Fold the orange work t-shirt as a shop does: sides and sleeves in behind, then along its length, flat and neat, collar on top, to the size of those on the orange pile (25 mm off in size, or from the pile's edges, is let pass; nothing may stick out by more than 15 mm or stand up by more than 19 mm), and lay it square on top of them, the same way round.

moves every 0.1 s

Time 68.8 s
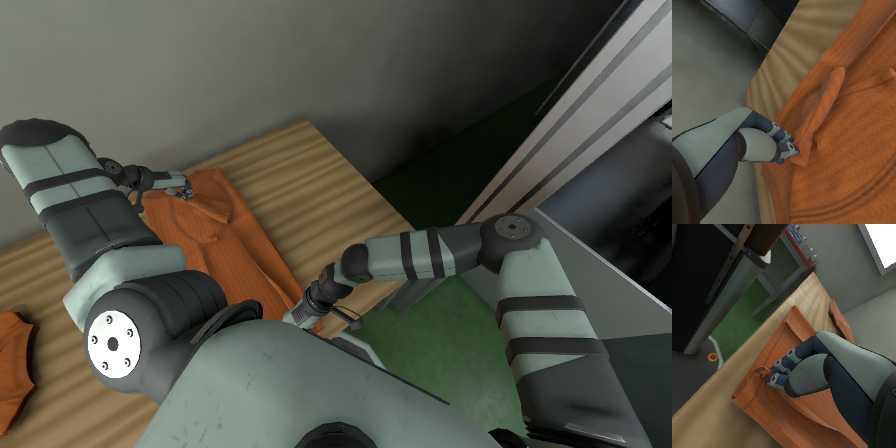C560 R479661271496600497416495445000t512525605i517536603m504539606r490538603e560582289 L385654362494600507424500436000t513465605i516453606m504457607r489462602e401563313 E525560

R498502496501500499500 L496508497
R498503496501500499500 L497507497
R498503496501500499500 L496507497
R498502496501500499500 L496507497
R498502496501500498500 L496507496
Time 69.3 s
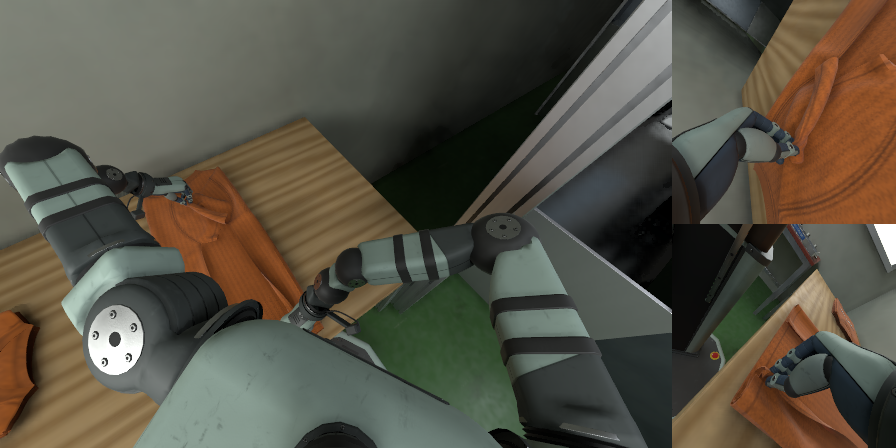C560 R477663269498600499416498445000t512525605i517536603m504539606r490538603e558583290 L382659361495600507424500435000t514465605i516453606m504457607r489462602e398568310 E525560

R497503496 L497507496
R498502497501500499500 L497506497
R499501498 L498503498
hold
hold
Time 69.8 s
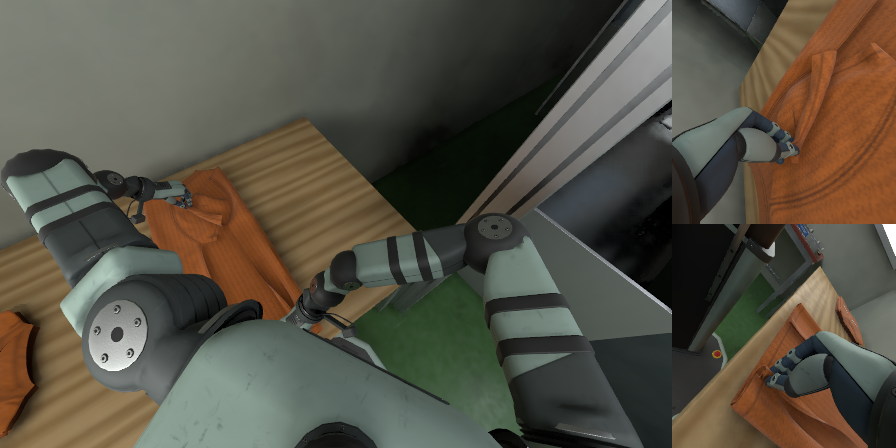C560 R477664268500600500416500445000t512525605i517536603m504539606r490538603e556583290 L380662361494600507424500435000t514465605i516453606m504457607r489462602e396572308 E525560

hold
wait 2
R499500497t506543476i497480487m501487491r500501500 L500498497r500499500
R498500497t504533485i499491495m500496496r499508501 L499498496t500488495i501507497m500501497r499492501
R497499497t501508497i501513502m499517502r498519501 L498499496t499508499i502491500m499486499r498483502
R497499497t501487500i501530503m500523501r499529501 L498499496t499523500i501482500m500474501r499474501
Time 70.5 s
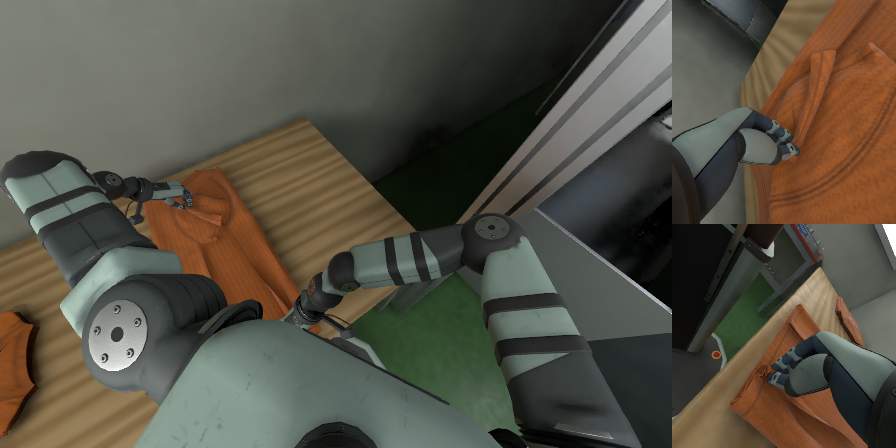C560 R475664268500600500416500445004t512530604i518544605m502549607r488551604e555583290 L380662360494600507424500435005t513467605i518449606m503450606r488450604e396572308 E525560

R498500497t501481500i500528500m501526499r500520500 L498498496t499526499i500479499m500479499r501478500
R498500497i500520499m501515498r502508498 L499498496t499518499i500486498m500488498r502488498
R498499497t500492500i500507499r501504498 L499498496t500507499i500495499r501495499
R498499497t500498500i500501500 L498498496i500499500m500499500
R497499496 L498498496
